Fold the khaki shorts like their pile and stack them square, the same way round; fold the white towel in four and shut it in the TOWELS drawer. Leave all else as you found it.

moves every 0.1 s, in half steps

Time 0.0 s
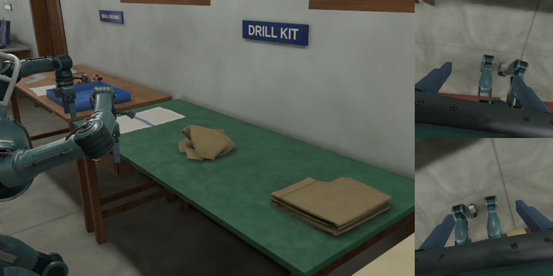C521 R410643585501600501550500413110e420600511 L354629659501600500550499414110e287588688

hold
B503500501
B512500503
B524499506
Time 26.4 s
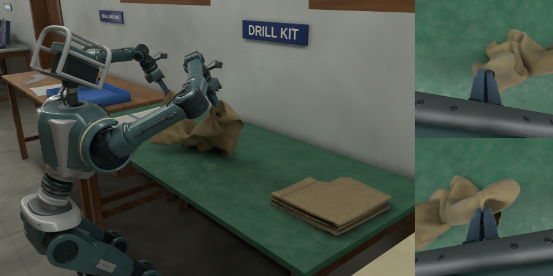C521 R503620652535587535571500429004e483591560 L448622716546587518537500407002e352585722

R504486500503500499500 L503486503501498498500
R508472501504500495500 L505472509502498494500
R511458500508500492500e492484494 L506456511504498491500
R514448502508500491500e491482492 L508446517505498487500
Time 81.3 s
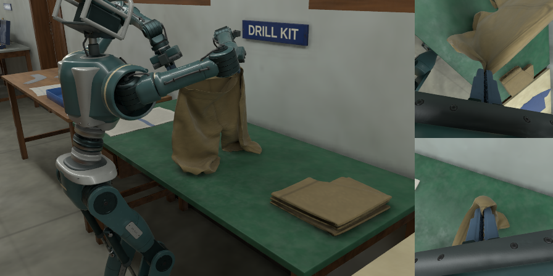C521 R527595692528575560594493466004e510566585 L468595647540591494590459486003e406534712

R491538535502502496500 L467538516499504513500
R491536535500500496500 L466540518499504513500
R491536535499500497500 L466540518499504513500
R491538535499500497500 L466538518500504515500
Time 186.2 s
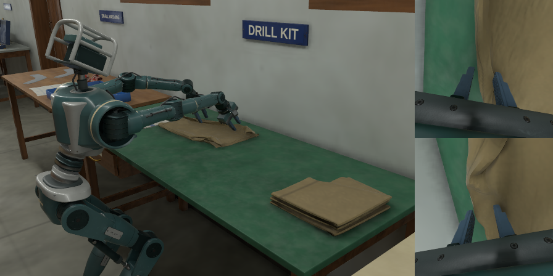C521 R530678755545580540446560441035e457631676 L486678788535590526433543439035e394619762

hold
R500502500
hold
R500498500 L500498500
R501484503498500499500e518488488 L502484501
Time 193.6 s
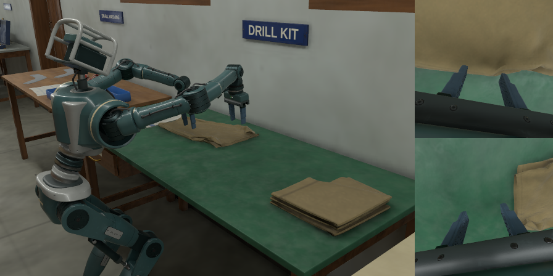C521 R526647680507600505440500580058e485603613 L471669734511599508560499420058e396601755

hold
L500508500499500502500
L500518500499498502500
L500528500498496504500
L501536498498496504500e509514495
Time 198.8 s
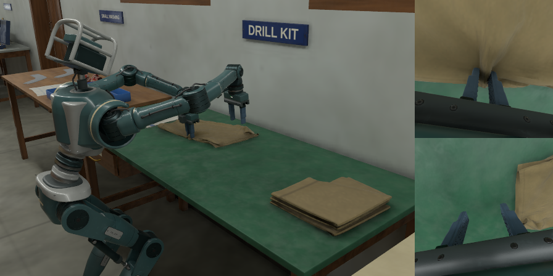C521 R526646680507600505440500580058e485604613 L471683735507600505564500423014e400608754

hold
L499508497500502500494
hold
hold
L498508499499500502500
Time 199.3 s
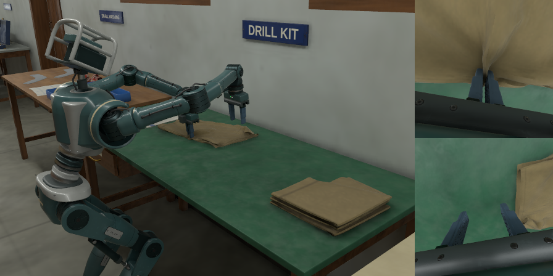C521 R526646680507600505440500580058e485604613 L471683734507600506564500423006e400608754

hold
hold
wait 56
R501502503500498500497 L496506498
R498502504500494500500 L495504496
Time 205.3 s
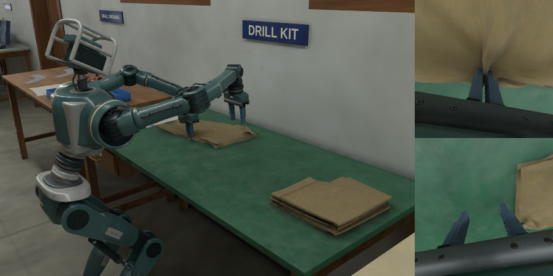C521 R526647680507600505439500579055e485604613 L471683734507600506564500423006e400608754

R498502506499488502500 L492500492
R495500507499486502500 L489496491
R492502509500486500500 L486498487498500499490
R489506511500486500500 L482500486
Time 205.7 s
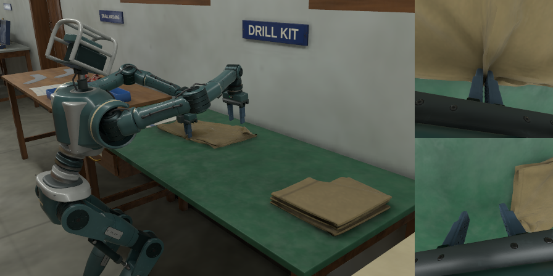C521 R525647682506600506431500573055e485604614 L468682732507600505564499423005e399607755

R488506512497484501497 L480500485
R487506514497484501500 L480500485
R487506516500486500500 L480500485
R486508513500486500500 L480500485
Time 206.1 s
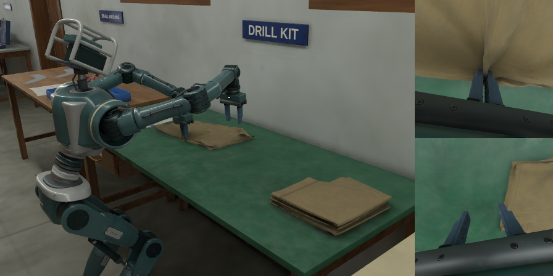C521 R522648685505600505423501564052e485604616 L464682729507600505564499423005e397606757

R486506512499486502500 L480502485501502503500
R488506512499486502500 L480502485
R487506514497486501500 L480502485
R487506514497484501500 L482500486e493488501
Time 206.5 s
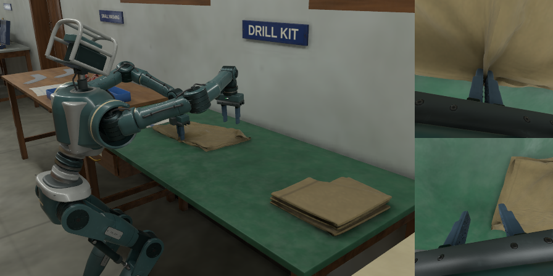C521 R520650688504600505418501557052e485605618 L461682726507600505563500422005e396604757

R487506514500484500500 L482500486
R488506512500486500500 L481500483
R487506514499486502500 L480502485500502500500
R487506514499484502500 L480502485
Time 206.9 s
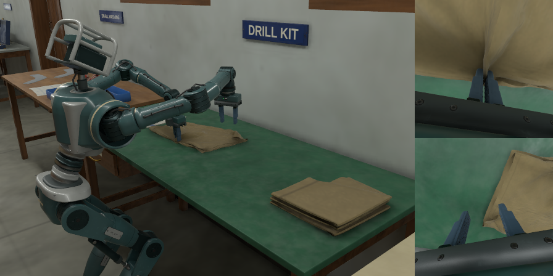C521 R516651691503600504411500546052e485606620 L456682722507600505562500422005e395602758

R487506514498486499500 L480500485
R486506513498486499500 L480500485
R486506513499484502500e498494510 L482500486
R488506512499486502500 L482502486
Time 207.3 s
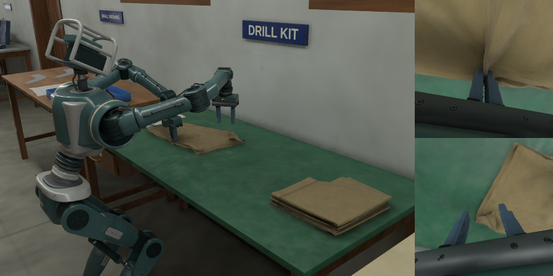C521 R514652694502600503406501535052e485605622 L452682719507600505562500422005e394601758

R488504512500486500500 L480502485
R487506514499484502500 L480502485500502500500
R487506514497486501500 L480500485
R487506514498486499497 L480500485
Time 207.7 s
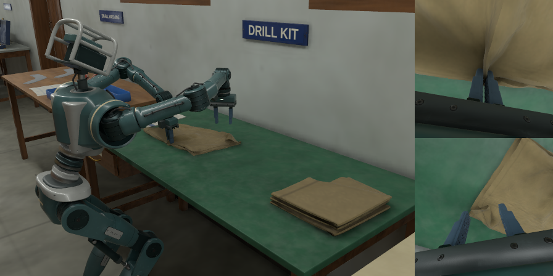C521 R511654697501600502403501525051e485605625 L448682716507600505561500421005e393600758

R486506512500486500497 L480500485e497490497
R486506513499486502500 L481500483e500490496
R487506514499484502500 L480502485499502502500e499492497
R487504514499484502500 L480502485e499494497
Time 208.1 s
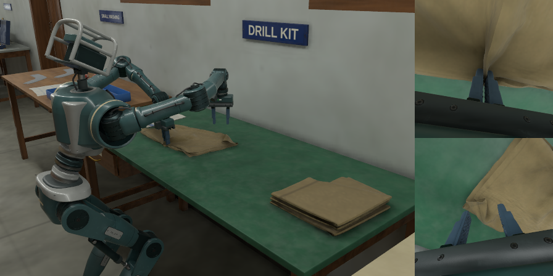C521 R508655700500600502401500513049e485606627 L444682712507600505561500421005e392598758

R488506512497486501500 L480502485e498496499
R488506512498486499500 L482500486
R488506512500486500500 L482500486
R487506514499486502500 L482500486500502500500
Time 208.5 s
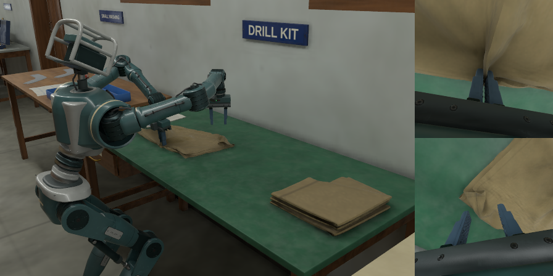C521 R505656703500600501400500502049e484607630 L440682709507600505560500420005e392597757

R491504511499488502500 L484500487
R492502508500492500500 L489500491
R497502503500496500500
hold
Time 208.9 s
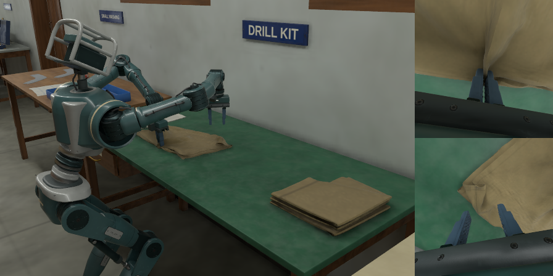C521 R504657704499600500400499497049e484607632 L438682708507600505560500420005e392596757

R500500500 L500502500
hold
R500500500
R501506498500504500500
R502514496500510500500
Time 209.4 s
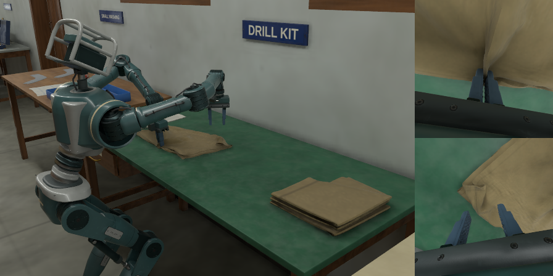C521 R504657704499600500400499499049e484607632 L438682708507600505560500420005e392596757

R501522492500516500500
R502528490500520500497
R502530490500522500500
R501530492499524497500
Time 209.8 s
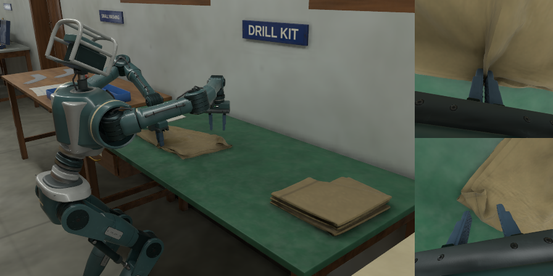C521 R504663702499600500401499512046e485610630 L438682708507600505560500420005e392596757

R501530492499524497500
R502530490500522500500
R502532490500522500500
R501532492500522500497
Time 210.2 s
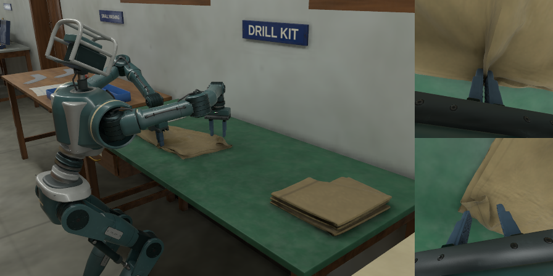C521 R505669700500600500404500529046e486612628 L438682708507600505560500420005e392596757

R502538494500516500500
R502548494500510500500
R499546497
R498534499
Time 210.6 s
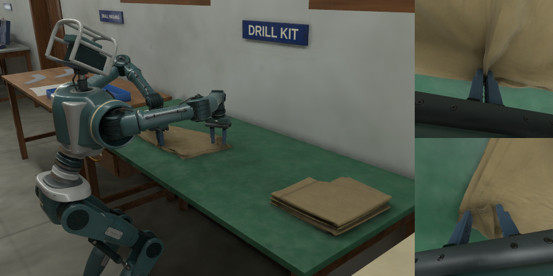C521 R505680699500600500407500538043e487616627 L438682708507600505560500420005e392596757

R500518500
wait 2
R500500500
R500500500500500500490
R500500500500500500490
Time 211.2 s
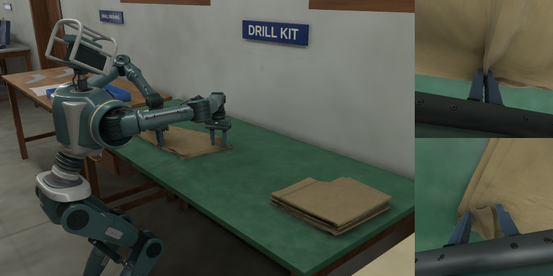C521 R505681699500600500407500537039e487617627 L438682708507600505560500420005e392596757

R500500500500500500490
hold
R500500500500500500490
R500500500500500500490
hold
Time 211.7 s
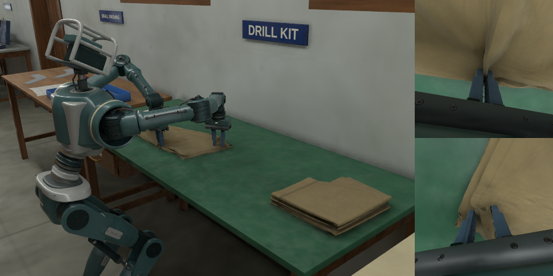C521 R505681699500600500407500537024e487617627 L438682708507600505560500420005e392596757

hold
R500500500500500500492
hold
hold
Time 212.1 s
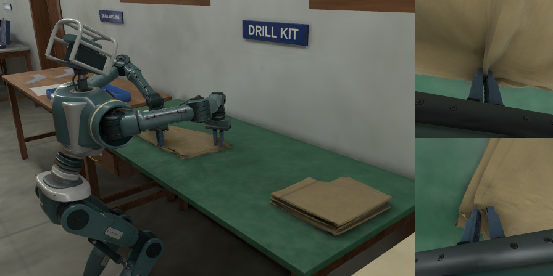C521 R505681699500600500407500537016e487617627 L438682708507600505560500420005e392596757

hold
R500500500500500500492
R500500500500500500492
hold
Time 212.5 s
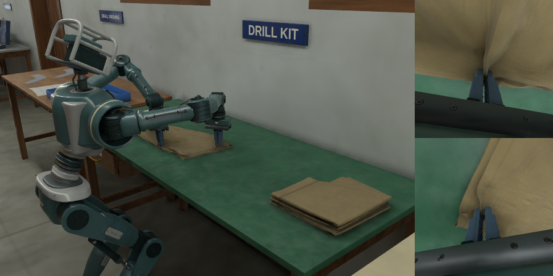C521 R505681699500600500407500537007e487617627 L438682708507600505560500420005e392596757

R500502500500500500503
R500502500500500500495
R500500500500500500495
R500500500
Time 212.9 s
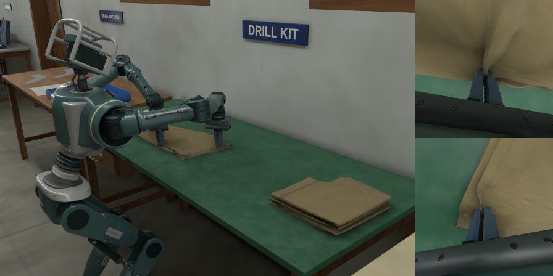C521 R505681699500600500407500537005e487617627 L438682708507600505560500420005e392596757

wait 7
R502496501500498500500
R504490502500494500500
R506484502500488500500
R508480501500484500500
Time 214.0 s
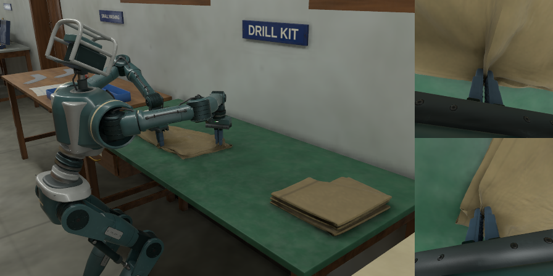C521 R506679699500600500406500533005e487617627 L438682708507600505560500420005e392596757

R510478502500482500500
R510480502500484500500
R510488502500484500500
R510498502501484498500
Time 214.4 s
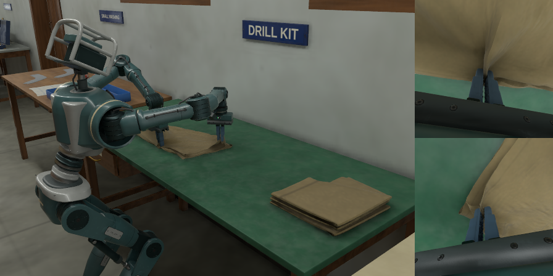C521 R508675700500600500402500521005e486615628 L438682708507600505560500420005e392596757

R510502502501484498500
R510502502501482498500
R513502501501482498500
R513502501501484498500
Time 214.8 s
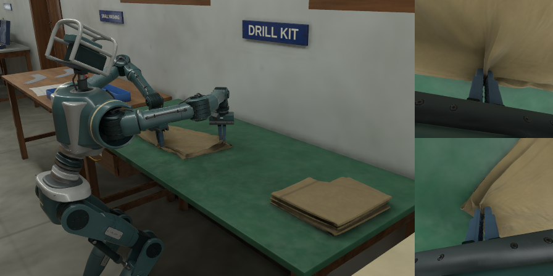C521 R510676700501600501400501508005e486616628 L438682708507600505560500420005e392596757

R512500503502484496500
R510500502502482496500
R510502502501482498500
R513502501501484498500
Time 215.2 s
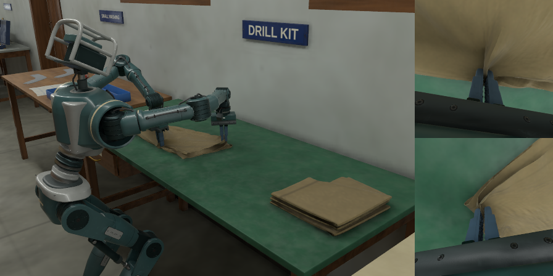C521 R512676701502600502400502495005e486617629 L438682708507600505560500420005e392596757

R513500501502484496500
R513502501502484496500
R514506502499484497500
R514510502499486497500
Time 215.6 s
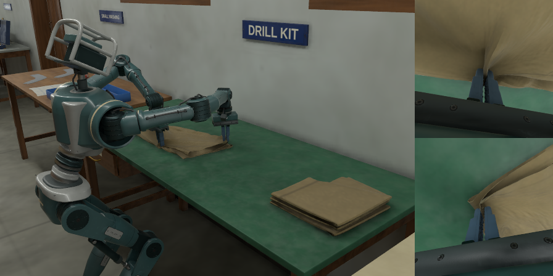C521 R514676701503600503401503485005e486617630 L438682708508600505560499420005e392596757

R515514500
R515518500
R512514498
hold
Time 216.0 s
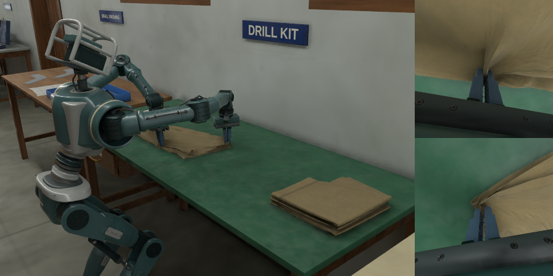C521 R515679702503600503402503480006e486619631 L438682708508600505560499420005e392596757

hold
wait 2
R508504497
R509504495500498496500
R510506496
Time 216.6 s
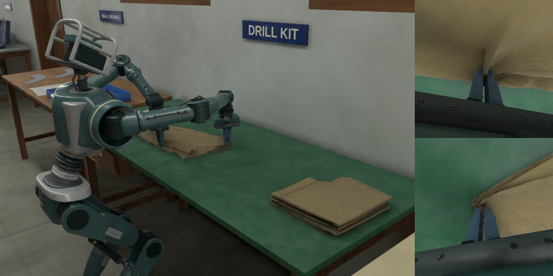C521 R516679702504600503402504479006e486619630 L438682708508600505560499420005e392596757

R513506495500500496520
R513506495
R510504496499500497527
R506500501
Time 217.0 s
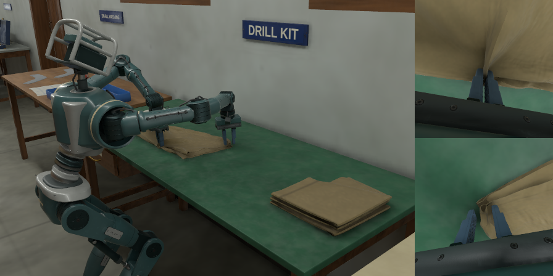C521 R518680701505600503402506479034e486619630 L438682708507600505560500420005e392596757

hold
hold
hold
R499484502502506501500
R498464504501512503506
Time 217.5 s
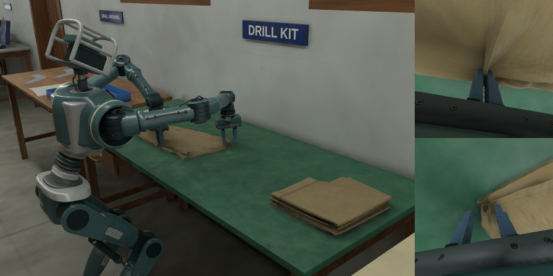C521 R518679702505600503402506481039e486619631 L438682708507600505560500420005e392596757

R496444505501518503500
R492436509501522503508e493464510
R482454516499526502500
R473476523500528500500
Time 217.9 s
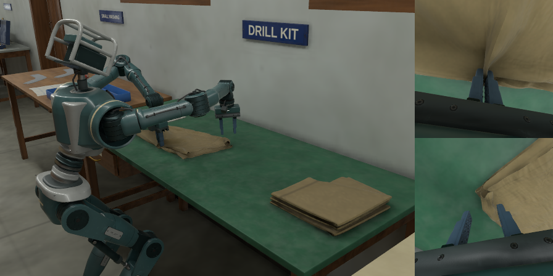C521 R517668703504600503400504494046e485613633 L438682708507600505560500420005e392596757

R470488524502528501500
R469488526502526501505
R469488526502526501500
R469488526502528501500
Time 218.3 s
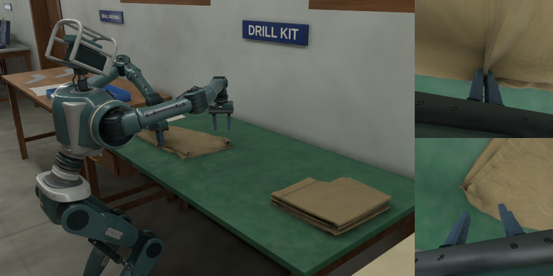C521 R509665709504600503402504518051e484611636 L438682708507600505560500420005e392596757

R470488524500528500500
R470488524500526500504
R476490520502522501500
R484492513501516503500
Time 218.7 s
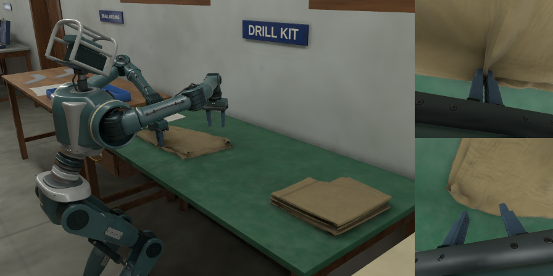C521 R503662714505600503406503535055e482609640 L438682708507600505560500420005e392596757

R491496507
R497500503500502500500
hold
hold
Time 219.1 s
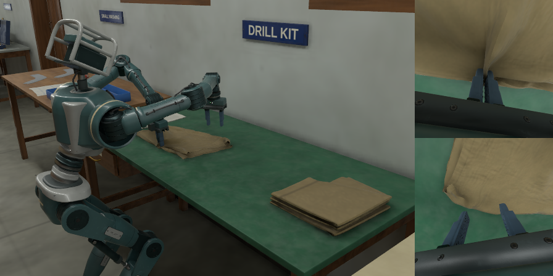C521 R502662715504600503408502540055e482609640 L438682708507600505560500420005e392596757

R493502506500504500500
R486506513500510500500
R475508522500518500500
R469510526500524500503
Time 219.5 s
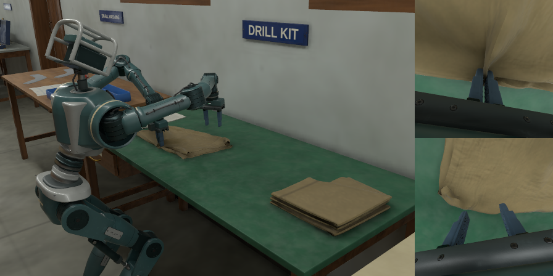C521 R500662717504600503411502545055e481609643 L438682708507600505560500420005e392596757

R466512529502524501500
R466512529502524501500
R466512529502526501500
R468512530500526500500
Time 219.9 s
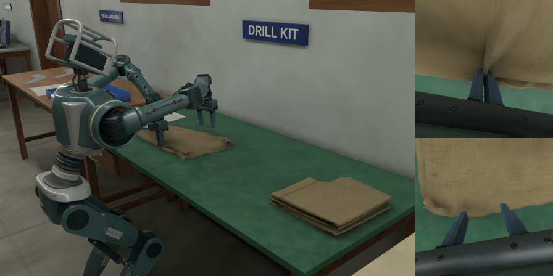C521 R491665724504600503422501563058e478609648 L438682708507600505560500420005e392596757

R468512530500524500500
R466512529502524501500
R466510529502526501500
R469510528500524500500
